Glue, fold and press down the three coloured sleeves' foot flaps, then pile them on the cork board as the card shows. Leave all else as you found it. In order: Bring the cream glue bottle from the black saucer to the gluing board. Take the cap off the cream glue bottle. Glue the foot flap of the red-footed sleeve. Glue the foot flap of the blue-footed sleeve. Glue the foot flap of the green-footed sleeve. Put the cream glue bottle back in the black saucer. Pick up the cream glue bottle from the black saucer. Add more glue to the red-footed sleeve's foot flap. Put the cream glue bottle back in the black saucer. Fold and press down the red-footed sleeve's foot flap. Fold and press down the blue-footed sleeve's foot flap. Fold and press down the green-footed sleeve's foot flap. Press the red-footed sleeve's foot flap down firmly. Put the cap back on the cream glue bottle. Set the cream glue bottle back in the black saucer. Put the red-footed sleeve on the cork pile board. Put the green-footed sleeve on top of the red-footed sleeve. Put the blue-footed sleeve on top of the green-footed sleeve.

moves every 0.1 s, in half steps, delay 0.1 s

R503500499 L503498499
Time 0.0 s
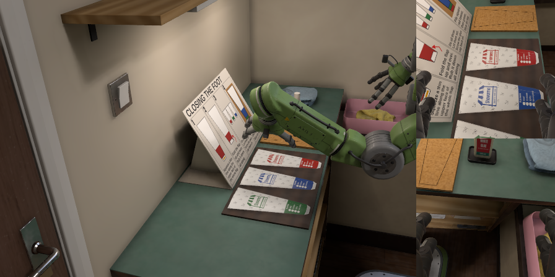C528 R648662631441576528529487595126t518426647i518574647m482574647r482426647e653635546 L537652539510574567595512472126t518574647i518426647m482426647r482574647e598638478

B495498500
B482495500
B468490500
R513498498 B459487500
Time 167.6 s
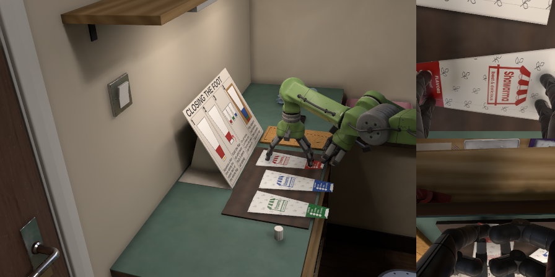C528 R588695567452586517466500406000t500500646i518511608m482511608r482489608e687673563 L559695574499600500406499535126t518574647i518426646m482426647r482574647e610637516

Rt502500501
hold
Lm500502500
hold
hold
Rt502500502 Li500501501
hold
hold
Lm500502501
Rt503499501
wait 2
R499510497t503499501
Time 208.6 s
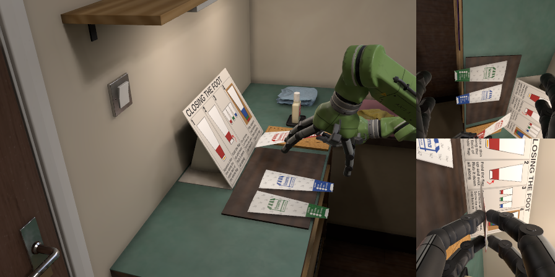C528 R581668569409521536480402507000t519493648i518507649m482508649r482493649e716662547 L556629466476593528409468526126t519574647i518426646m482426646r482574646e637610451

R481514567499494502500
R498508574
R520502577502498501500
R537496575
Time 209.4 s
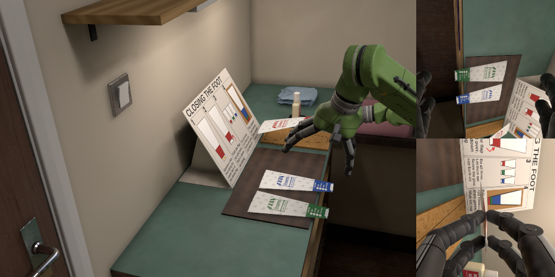C528 R592669601408520533481402507000t519493648i518507649m482508649r482493649e720659551 L556629466476593528409468526126t519574647i518426646m482426646r482574646e638610451

R538502564
R526518544500502500500
R514534521
R505536507
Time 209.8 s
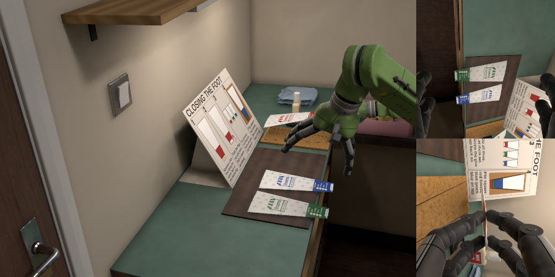C528 R596673609408520534481402507000t519493648i518507649m482508649r482493649e722661552 L556629466476593528409468527126t519574647i518426646m482426646r482574646e637610451

R504528502
R503516499
hold
hold
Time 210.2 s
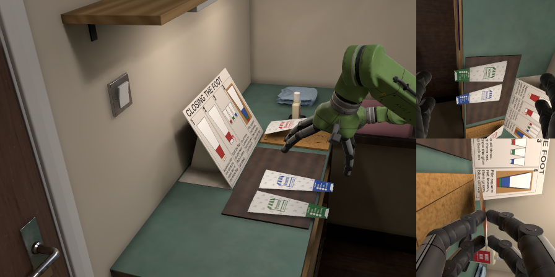C528 R596677609408520534481402507000t519493648i518507649m482508649r482493649e722662552 L556629466476593528409468527126t519574647i518426646m482426646r482574646e637610451

hold
R503506499500498500500
R503514499498496499500
R503518499
R505522498499500497500
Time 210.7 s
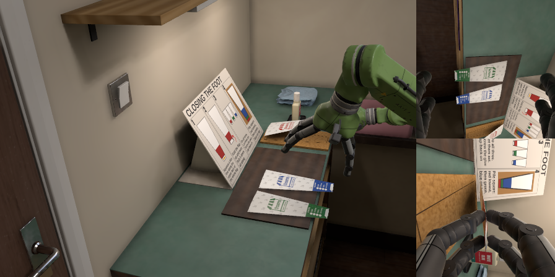C528 R596679609408521532480402507000t519493648i518507649m482508649r482493649e722663552 L556629466476593528409468527126t519574647i518426646m482426646r482574646e637610451

R505522498497500496500
R507522499497500496500
R507522499499500497500
R505520498499500497500
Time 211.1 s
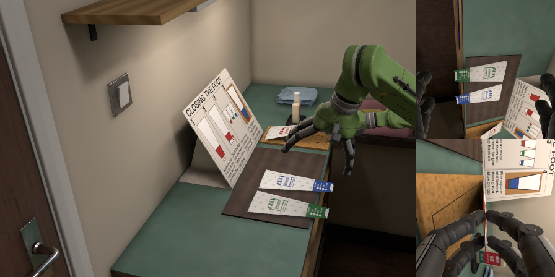C528 R597685609408524532477403508000t519493648i518507649m482508649r482493649e722664552 L556629466476593528409468526126t519574647i518426646m482426646r482574646e637610451

R505516498499500497500
R505512498497500496500
R503502499497500489500t500506497i500491496m500492496r500508496
R500494500494500481500t500504498i500494497m500494497r500505497
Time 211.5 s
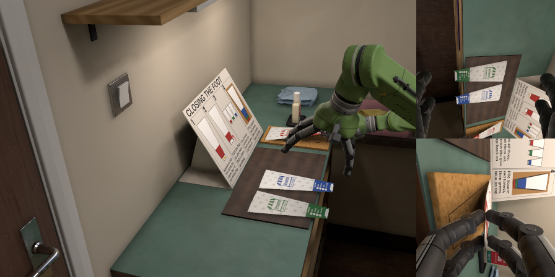C528 R598688608409527532474404510000t519493648i518507649m482508649r482493649e722663552 L556629466476593528409468527126t519574647i518426646m482426646r482574646e637610451

R500492500489500474500t500497498i500502497m500502498r500497498
R499492502488500468500t500502498i500498497m500497498r500502498
R496494503487500466500t500496498i500503497m500503498r500497498
R495494504488500464500t500498499i500502499m500502499r500498499
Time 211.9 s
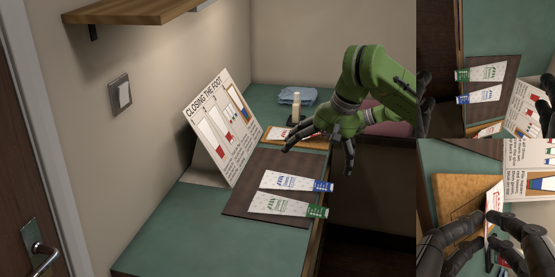C528 R597687608417547529455412516000t519492647i518508647m482508647r482492647e717657555 L556629466476593528409468526126t519574647i518426646m482426646r482574646e637610451

R494496503488500464500t500492499i500508499m500508498r500491499
R492498502486500463500t500497500i500504500m500504500r500496500
R492500502486500463500t500493501i500508501m500508501r500492501
R494502503486500463500t500496501i500504501m500505501r500496501
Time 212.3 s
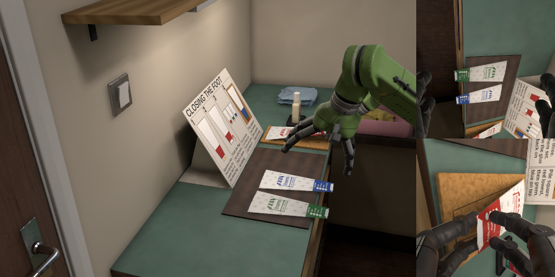C528 R596688609433571523433429524011t519486646i518514646m482513646r482486646e705649560 L556629466476593528409468526126t519574647i518426646m482426646r482574646e638610451

R494504503486500463500t500491501i500509501m500509501r500491501
R491502504488500464500t500498500i500503500m500503500r500497500
R491500504488500464500t500494500i500507500m500506500r500493500
R491500504486500463500t500499500i500502500m500502500r500498500
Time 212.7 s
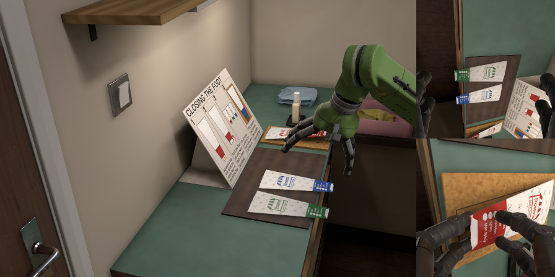C528 R594689610455588516417453530025t519480647i518520647m482520647r482480647e690639567 L556629466476593528409468526126t519574647i518426646m482426646r482574646e638610451

R489500503487500466500t500493500i500507500m500507500r500493500
R492502502488500468500t500498500i500502500m500502500r500498500
R500500500492500477500t500493500i500507500m500507500r500493500
R505496498496500486500t500498500i500502500m500502500r500498500
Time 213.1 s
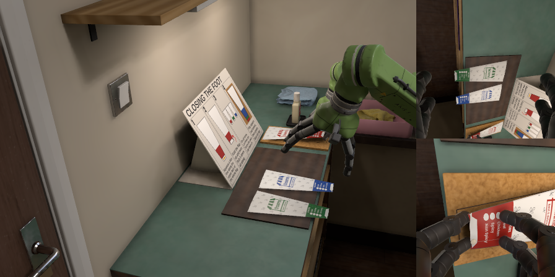C528 R593690610480598507408479533036t519474647i518526647m482526647r482474647e676627573 L555629466476593528409468527126t519574647i518426646m482426646r482574646e638610451

R508498498498500492500t500493500i500507500m500507500r500493500
R508498498497500494500t500499500i500502500m500502500r500498500
R508500498498500495500t500494500i500507500m500507500r500493500
R508496498t500504500i500496500m500496500r500504500
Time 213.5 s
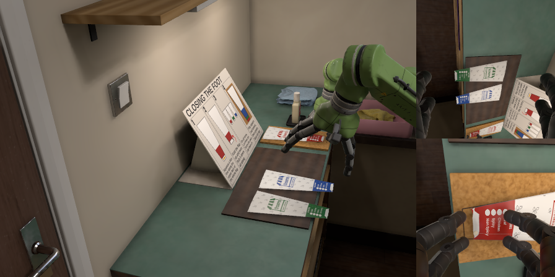C528 R594690609486599505407485533046t519469647i518531647m482531647r482469647e674624574 L556629466476593528409468526126t519574647i518426646m482426646r482574646e638610451

R520480493503500511500t500506500i500495500m500494500r500506500
R530462487508500527500t500506500m500494500r500506500
R524454472512500536500t500506500i500494500m500494500r500506500
R506454455515500540500i500494500m500495500r500505500
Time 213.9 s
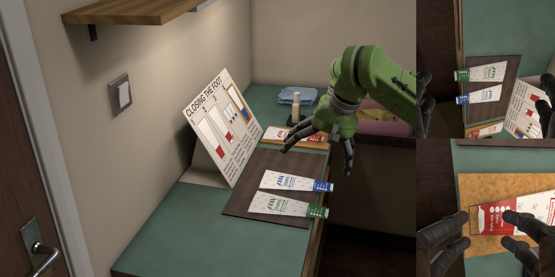C528 R598685607473596509410472533037t519474647i518527647m482526647r482474647e687632567 L555629466476593528409468527126t519574647i518426646m482426646r482574646e638610451

R481462435515500543500t500505498i500494498m500494498r500506498
R460470419516500545500t500501500i500498500m500498500r500502500
R458478411516500545500
R466484404514500542500
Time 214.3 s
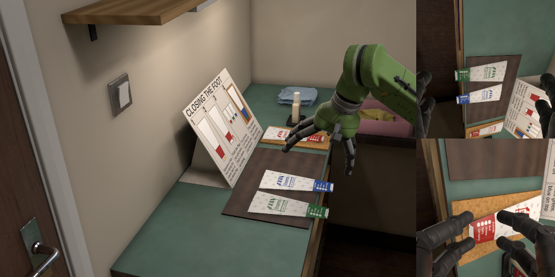C528 R592677593445581520424441528027t519478646i518522646m482521646r482478646e701641556 L556629466476593528409468526126t519574647i518426646m482426646r482574646e637610451

R477492396511500534500
R487502390507500524500
R492510386507500520500
R493514387507500520500
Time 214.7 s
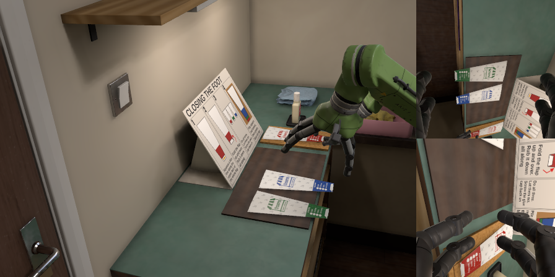C528 R586676570429565526439424523028t519478647i518522647m482522647r482478647e708648548 L556629466476593528409468527126t519574647i518426646m482426646r482574646e638610451

R495516388506500519500
R495514388507498517500
R495512388507498517500
R497514389506500519500
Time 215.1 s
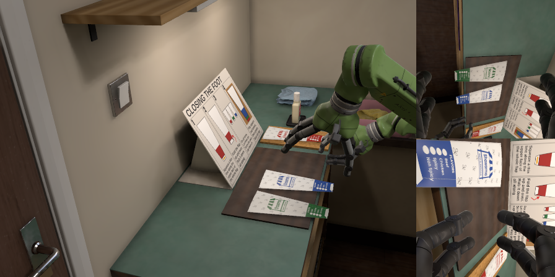C528 R584679542420552530451415518028t519478647i518522647m482522647r482478647e710652542 L556629466476593528409468527126t519574647i518426646m482426646r482574646e637610451

R497514389506500519500
R497514389506498519500
R497514389505498516500
R497516389505500516500
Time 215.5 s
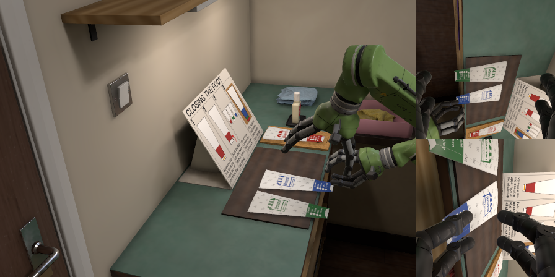C528 R583682520414541531462409514028t519478647i518522647m482522647r482478647e705655533 L556629466476593528409468526126t519574647i518426646m482426646r482574646e637610451

R495514388506500519500
R497512393507498517500
R501506432503498511500
R501502478
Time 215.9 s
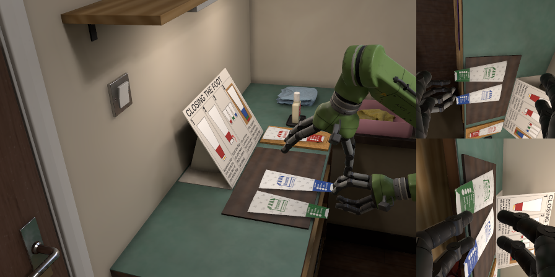C528 R582685495410527533474404509028t519478647i518522647m482522647r482478647e699654522 L556629465476593528409468526126t519574647i518426646m482426646r482574646e638610451

R502500501
hold
hold
hold
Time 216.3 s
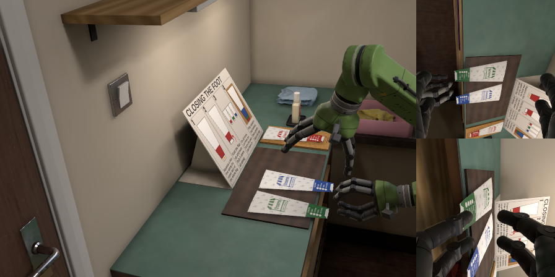C528 R582685496410527533474404510028t519478647i518522647m482522647r482478647e699654522 L556629466476593528409468527126t519574647i518426646m482426646r482574646e638610451

R497490521497500496500
R491478545498500492500
R486468572496500486500
R484462592494500485500
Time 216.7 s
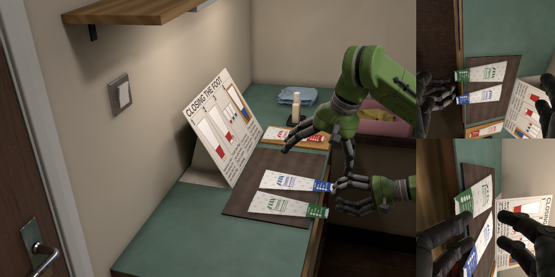C528 R580682502411532532470405511028t519478647i518522647m482522647r482478647e700654527 L556629465476593528409468526126t519574647i518426646m482426646r482574646e638610451

R488464601494500485500
R494472602495500484500
R505482603494500485500
R512488607496500486500
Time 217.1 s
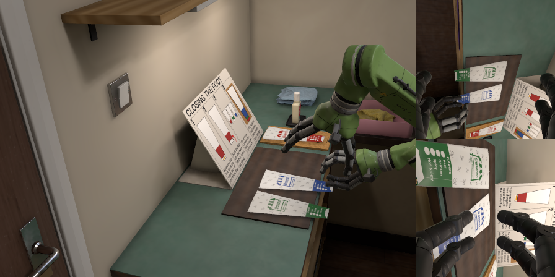C528 R578676527416545530458411515028t519478647i518522647m482522647r482478647e703652536 L556629466476593528409468526126t519574647i518426646m482426646r482574646e637610451

R517492607496502486500
R517494607495502488500
R518496608495500488500
R518496608496500486500
